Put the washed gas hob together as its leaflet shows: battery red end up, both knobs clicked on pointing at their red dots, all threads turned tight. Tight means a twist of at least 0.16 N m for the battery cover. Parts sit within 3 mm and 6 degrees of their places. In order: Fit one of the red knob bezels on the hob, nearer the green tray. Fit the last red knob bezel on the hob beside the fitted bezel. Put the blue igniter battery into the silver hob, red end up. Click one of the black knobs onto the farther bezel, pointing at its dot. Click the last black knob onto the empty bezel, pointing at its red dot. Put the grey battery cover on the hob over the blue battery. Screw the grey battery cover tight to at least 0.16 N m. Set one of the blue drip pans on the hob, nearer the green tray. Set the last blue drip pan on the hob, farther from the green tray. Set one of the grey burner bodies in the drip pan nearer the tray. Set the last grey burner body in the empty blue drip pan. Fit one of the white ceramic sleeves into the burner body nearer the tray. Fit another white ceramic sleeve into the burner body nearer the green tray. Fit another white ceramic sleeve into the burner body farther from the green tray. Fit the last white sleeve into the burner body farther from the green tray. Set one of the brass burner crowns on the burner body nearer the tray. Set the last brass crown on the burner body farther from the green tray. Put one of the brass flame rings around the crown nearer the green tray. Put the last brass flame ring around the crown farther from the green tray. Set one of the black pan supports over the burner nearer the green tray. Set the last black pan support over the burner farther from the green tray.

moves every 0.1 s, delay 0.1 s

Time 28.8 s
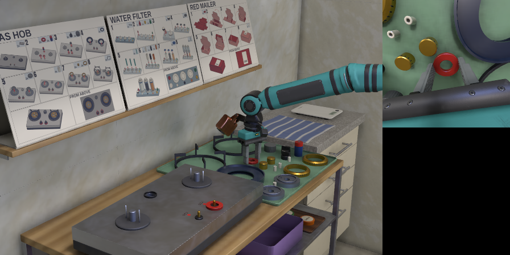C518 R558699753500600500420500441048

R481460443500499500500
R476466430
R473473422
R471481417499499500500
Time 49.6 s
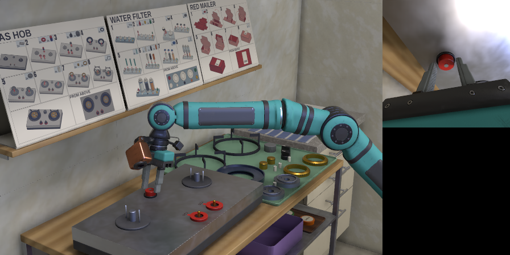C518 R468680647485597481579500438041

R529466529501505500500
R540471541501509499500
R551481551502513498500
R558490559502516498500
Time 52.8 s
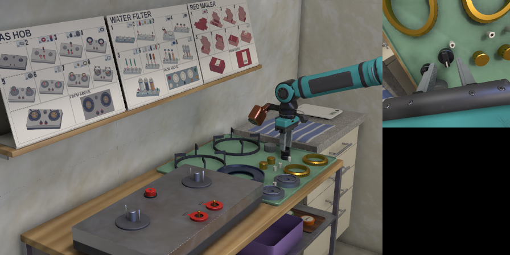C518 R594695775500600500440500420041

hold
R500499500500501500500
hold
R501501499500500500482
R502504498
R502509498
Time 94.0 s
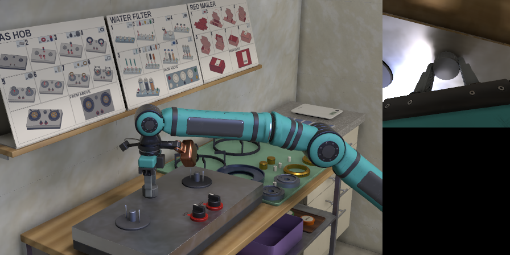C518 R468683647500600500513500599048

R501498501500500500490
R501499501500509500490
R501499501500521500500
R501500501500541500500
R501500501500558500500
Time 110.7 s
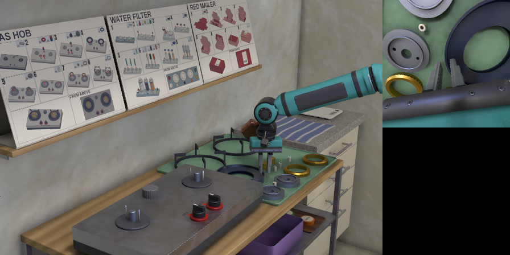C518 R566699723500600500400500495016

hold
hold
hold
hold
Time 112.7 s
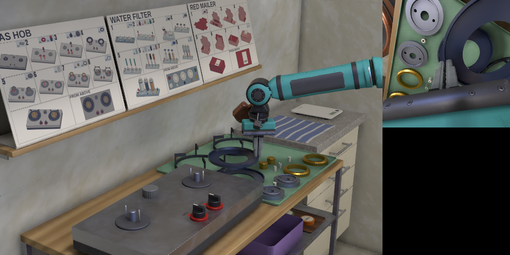C518 R557677712500600501400501493003

R447477438499496501500
R447484438499495501500
R451493442
R457503448499496501500
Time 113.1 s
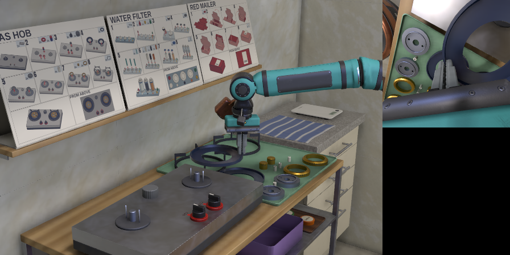C518 R540669694500600501401500489003

R466515459
R475525470499498501500
R485530481
R492528490
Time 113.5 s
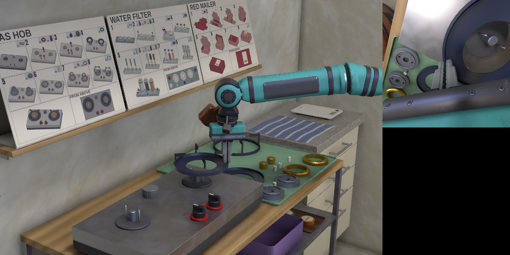C518 R528672679500600500401500485003

R497520495
hold
hold
hold
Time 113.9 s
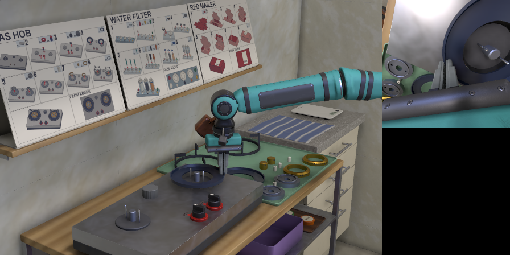C518 R526680677500600500401500485003

hold
R501503501
R500508501
R500511501
R501511501
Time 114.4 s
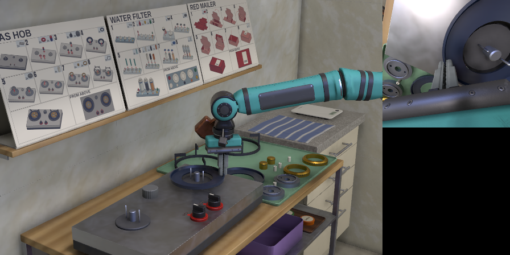C518 R526682677500600500401500485003

R501507501
hold
hold
hold
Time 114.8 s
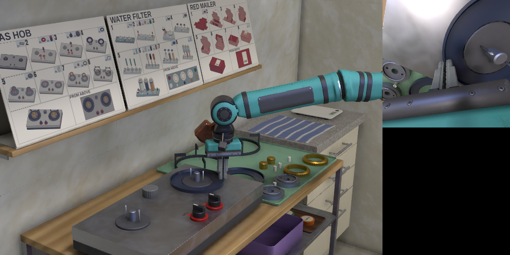C518 R525684677500600500401500485003

hold
hold
hold
R502500500
hold
hold
R501498500
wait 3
R501498501500500500511
hold
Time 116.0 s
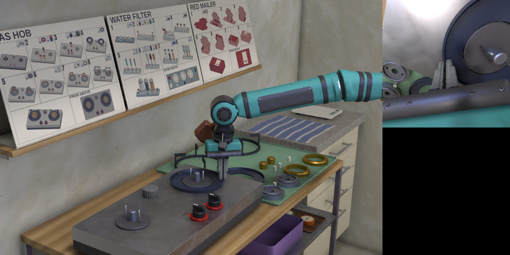C518 R525684677500600500401500485003

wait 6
R502498500
hold
hold
R503492502
R505486504
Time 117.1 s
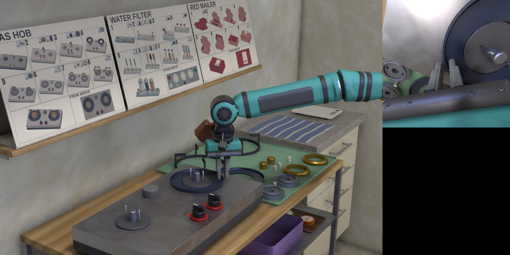C518 R526684677500600500401500485014

R511482511
R517483519
R526490530
R534498540
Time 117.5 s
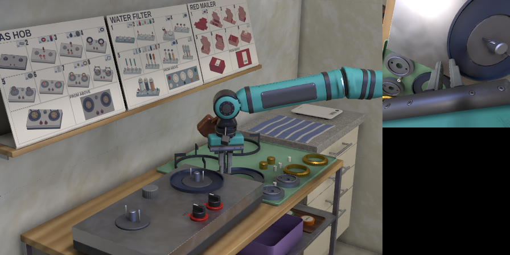C518 R529680680500600500401500485014

R542508549
R547517555
R549524558
R550528559
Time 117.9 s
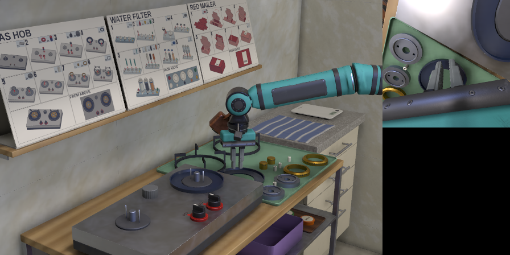C518 R541683695500600500401500485014

R550529559
R549530557
R545527552
R540524546
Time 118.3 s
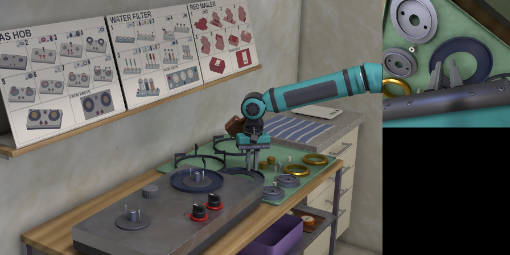C518 R555692713500600499401500485014

R532518537
R525514528
R516509517
R508504509
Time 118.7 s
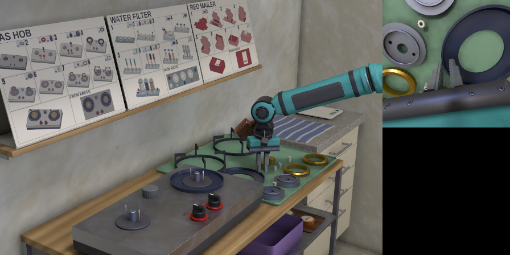C518 R565698724500600499401500485014

hold
hold
hold
R501504500500500500503
R502510499
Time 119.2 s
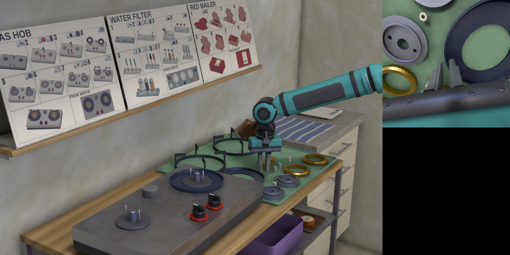C518 R566699726500600500401500485014

R502514499
R501514500
R501509500
hold
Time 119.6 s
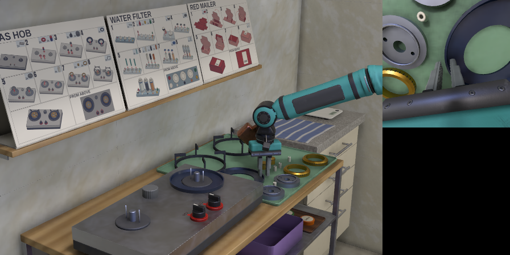C518 R566703725500600500401500485017

hold
hold
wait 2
R501499500500500500483
hold
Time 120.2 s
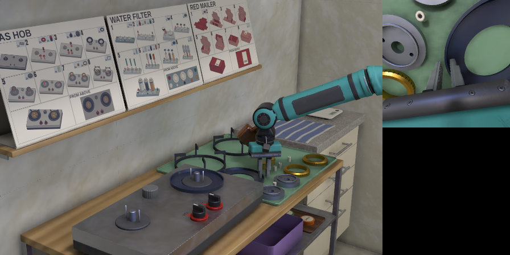C518 R566704725500600500401500485017

hold
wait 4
R500489499
R500479498
R499462495
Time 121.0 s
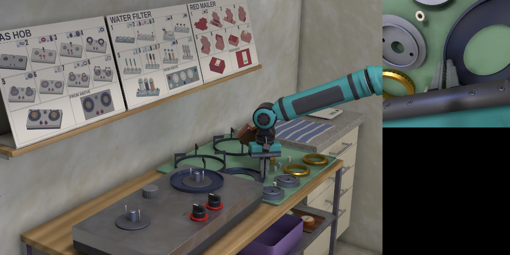C518 R566704725500600500401500485005

R497449491
R493438481
R488434470
R482437454
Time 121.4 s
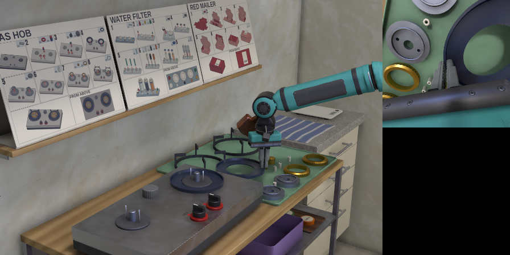C518 R565691723500600500401500485005

R477445441
R473456430
R470467424
R467477420
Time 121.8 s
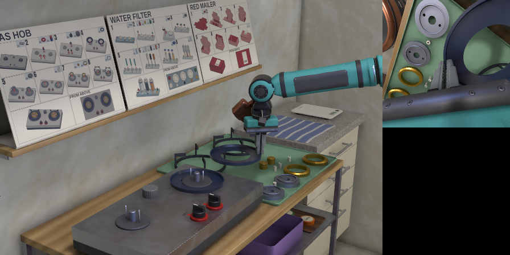C518 R559673708500600501401500485005

R465484418
R462488417
R460489418
R456491420
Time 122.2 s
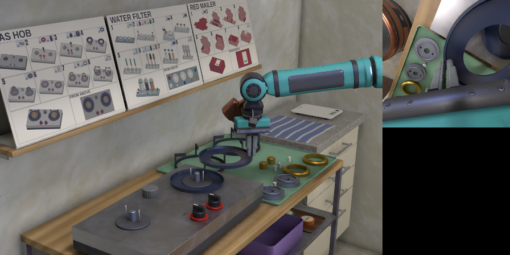C518 R548667683500600501401501485005

R453492422
R449493424
R446495426
R443496429
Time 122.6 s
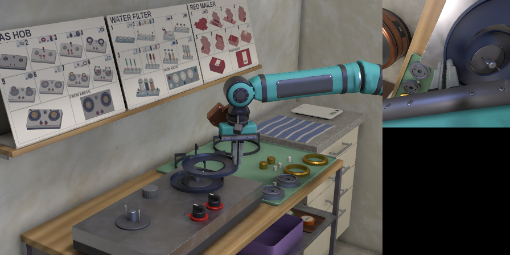C518 R534665659500600501401501485005

R440497431
R437497434
R435498436
R433500438
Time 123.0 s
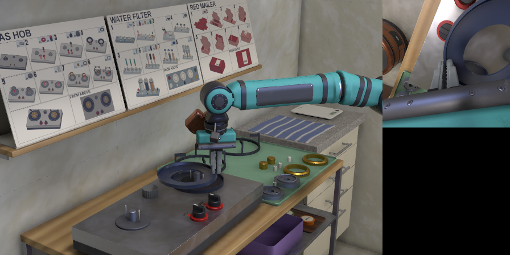C518 R516664638501600501401501485005

R433503440
R437510444
R442518449
R454528459
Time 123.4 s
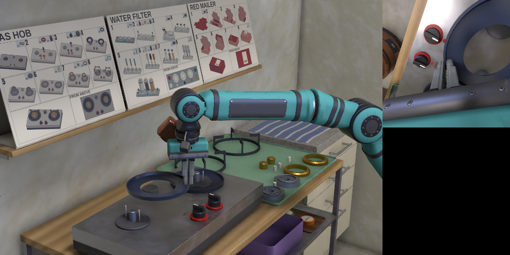C518 R495664619500600500401500485005

R465535470
R478536481
R488532490
R495521496
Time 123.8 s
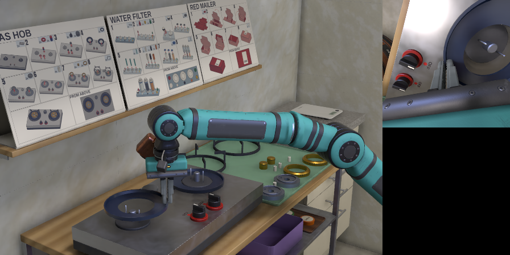C518 R482674608501600500401501485005

R499512499
hold
hold
hold
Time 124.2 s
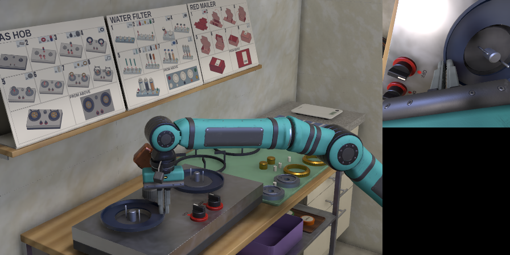C518 R481680607500600500401500485005

hold
R501503501500500501500
R501508501
R501511501
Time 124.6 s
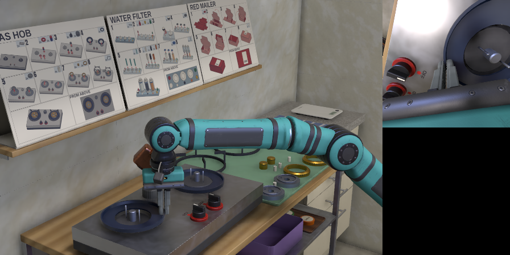C518 R481681607500600500401500485005

R501510500
R501506500
R501502500
hold
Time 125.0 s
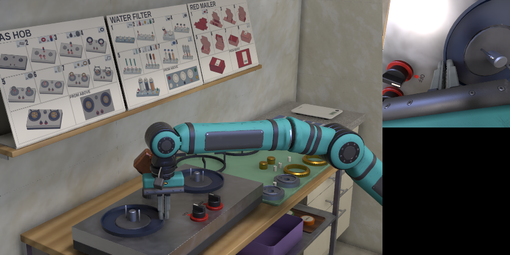C518 R480684607500600500401500485005

hold
R501499501500500500510
R501499501500500500509
hold
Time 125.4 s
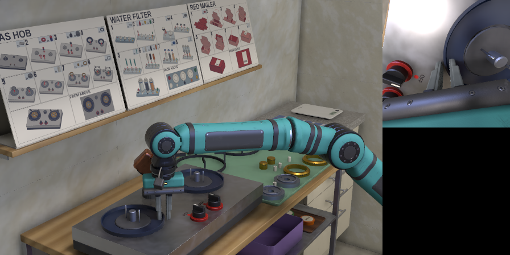C518 R480684607500600500401500485015

R502498500
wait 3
R503490502
R507481504
R517472511
R529468518500501500500
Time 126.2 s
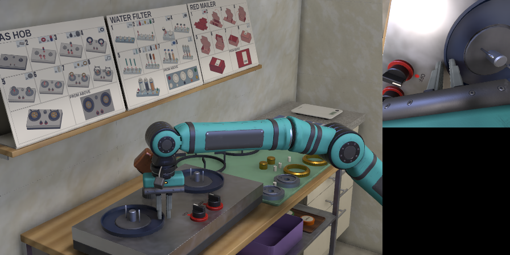C518 R481683607500600500401500485014

R544470528
R557475537
R567483543500502500500
R573488547
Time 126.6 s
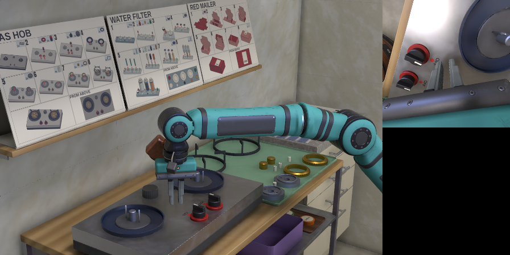C518 R491675614500600500401500486014

R575494549500502500500
R575497551500502500500
R574500552501502500500
R573502554501503500500
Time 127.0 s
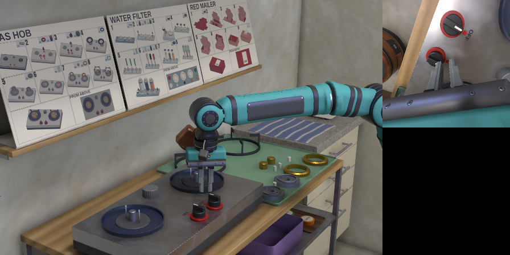C518 R513672628500600499401500488014

R571504556
R569506558500503500500
R566507561
R564509562500503499500
